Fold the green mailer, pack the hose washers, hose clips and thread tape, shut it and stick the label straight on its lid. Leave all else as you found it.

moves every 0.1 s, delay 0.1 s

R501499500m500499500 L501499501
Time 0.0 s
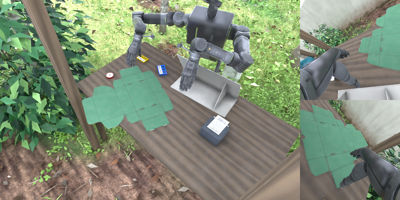C551 R470744541500600500455500411096t515488623i521606624m504606625r487607622l472604602e473718638 L545721465501600500545500589096t515512623i521394624m504394625r487393622l472396602e630704487

R505499501500495500500
R510500502500488500500
R516501502500481500500t500503501i500498501r500499500l500499501 L502499500
R520502502500475500500t500508502i500496501m500498500r500498500
R523502503500472500500t500501500i500499500m500499500r500498500
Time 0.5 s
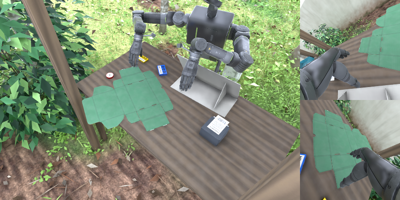C551 R475745541500600500474500404096t515490624i521604625m504605625r487606622l472604603e473717640 L545721465501600500545500589096t515512623i521394624m504394625r487393622l472396602e630704487

R523502503500471500500t500499500i500499500m500498500r500498500l500499501
R523502502500471500500
R523503502500471500500t500501500m500498500r500498500l500498501
R523503503500471500500
R523503503500471499500i500499500
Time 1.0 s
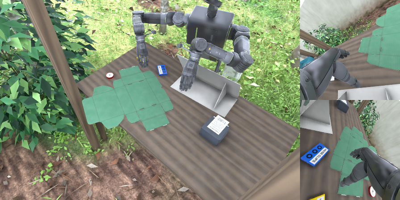C551 R486747542499600500526501403096t515492624i521602625m504603625r488603622l472600605e473718640 L545721465501600500545500589096t515512623i521394624m504394625r487393622l472396602e630704487

R522502502500471499500t500501500i500498500m500498500r500499500
R523502502500471500500t500501500m500499500l500501500
R523503503500471500500i500499500m500498500r500498500
R523503503500471500500t500502500i500498500m500499500r500499500
R523502503500471500500m500498500r500498500
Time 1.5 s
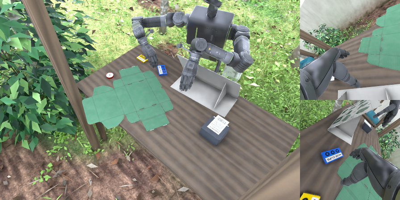C551 R497749543500600500571500429092t515493624i521600625m504601625r488601622l472600605e472725631 L545721465501600500545500589096t515512623i521394624m504394625r487393622l472396602e630704487

R523503502500471500500t500502500m500499500r500499500l500502499
R523503502500471500500i500499500m500498500r500498500l500499501
R523503502500471500500t500502500i500499500m500499500r500499500l500501499
R523502503500471500500t500501500m500498500r500498500l500497501e503509470
R522502503501471500500t500501500i500499500m500498500r500498500l500498501
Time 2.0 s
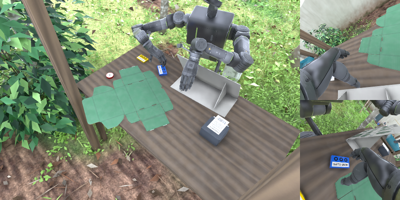C551 R509751544500600500597500475086t515497624i521597625m504599625r488599622l472600605e473733617 L545721465501600500545500589096t515512623i521394624m504394625r487393622l472396602e630704487

R520502503500474500500m500498500l500497502
R518502502500478500500l501497502e504504477
R512501501500486500500l500499500e501499486
R506499501
hold
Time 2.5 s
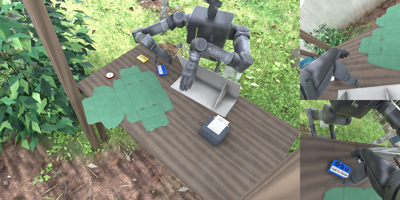C551 R517752545500600500599500512084t515497624i521597625m504597625r488597622l472596606e474735605 L546721465501600500545500589096t515512623i521394624m504394625r487393622l472396602e630704487

Rl500499501
hold
Rl500499501
Rl500501499
R502499500
hold
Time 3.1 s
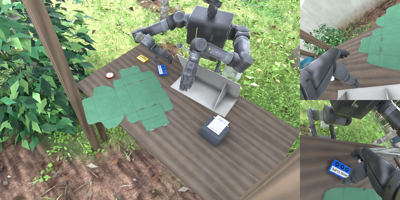C551 R517752545500600500599500512084t515497624i521597625m504597625r488597622l472595607e474735605 L545721465501600500545500589096t515512623i521394624m504394625r487393622l472396602e630704487

R502498501
R502498501
hold
R501502501500499501500
R501514503
R501527505500498500500
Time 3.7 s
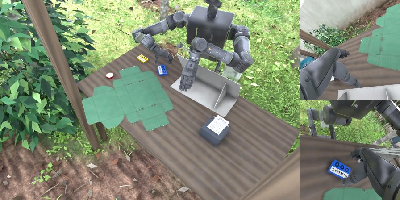C551 R517752545500600500599500512084t515497624i521597625m504597625r488597622l473594607e474735605 L545721465501600500545500589096t515512623i521394624m504394625r487393622l472396602e630704487

R501533505500498500500
R500531504
R501525503
R501518502
R501509500
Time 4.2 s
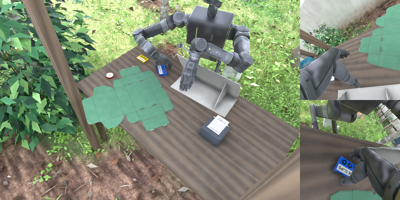C551 R517766547500600500599500515084t515497624i521597625m504597625r488597622l473594607e475740610 L545721465501600500545500589096t515512623i521394624m504394625r487393622l472396602e630704487

hold
hold
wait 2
Rt500505500i500496500m500496500r500497500l500496502
Rt500506500i500494500m500495500r500495500l500494502
Rt500506500i500494500m500495500r500495500
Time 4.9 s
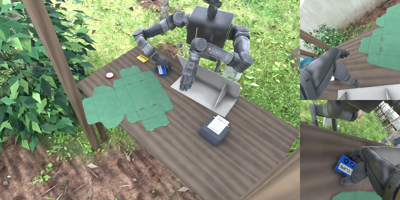C551 R517770547500600500599500515079t515500624i521594625m504594625r488595622l473591608e475741611 L545721465501600500545500589096t515512623i521394624m504394625r487393622l472396602e630704487

Rt500506500i500494500m500495500r500495500l500495500
Rt500506500i500494500m500495500r500495500l500496500
Rt500506500i500494500m500495500r500495500l499496500
Rt500505500i500494500m500495500r500495500l499496500
Rt500505500i500494500m500495500r500495500l500496500
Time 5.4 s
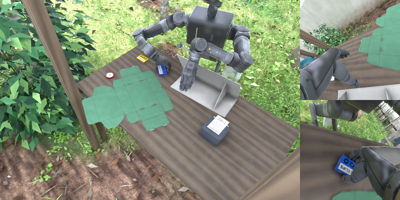C551 R517770547500600500599500514061t515509624i521584625m504586625r488587622l472583609e475741611 L545721465501600500545500589096t515512623i521394624m504394625r487393622l472396602e630704487

Rt500505500i500495500m500495500r500495500l500496500
Rt499500500i500500501m500495500r500495500l500496500
Rt500499500m500495500r500495500l500496500
Rt500504500i500498500m499500500r500494500l501500500
Rt501511500i500495499m500500499r500496500l500501500
Rt501517499i500492499m500499500r500499500
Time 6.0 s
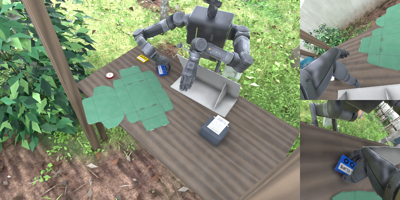C551 R517770547500600500599500514056t515509624i521581626m504580625r488579622l472577609e475741611 L546721465501600500545500589096t515512623i521394624m504394625r487393622l472396602e630704487

Rt500517498m500497499
Ri500492499m500496499l500499500
hold
Ri500491499m500496500
hold
R501495501
R501481501
R501465501
